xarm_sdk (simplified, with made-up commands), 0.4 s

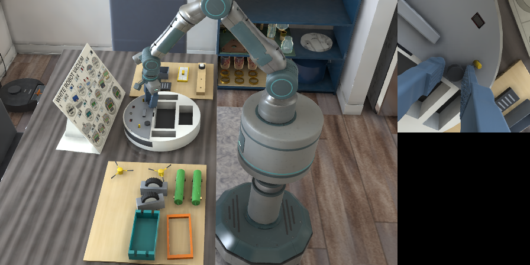R 564 -124 842, 11 -18 -98, 49 -85 21, 29. Base. Camera 337 1475 2103, 0 -74 -67, -100 -2 2
arm.set_servo_cartesian([564.0, -123.8, 841.9, 168.0, -0.5, 30.2])
arm.set_gripper_position(277)
base.move(0.0, 0.0, 0.0)

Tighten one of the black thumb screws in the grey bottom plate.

arm.set_servo_cartesian([564.7, -123.9, 841.1, 168.2, 0.0, 32.0])
arm.set_gripper_position(288)
base.move(0.1, 0.1, 0.0)
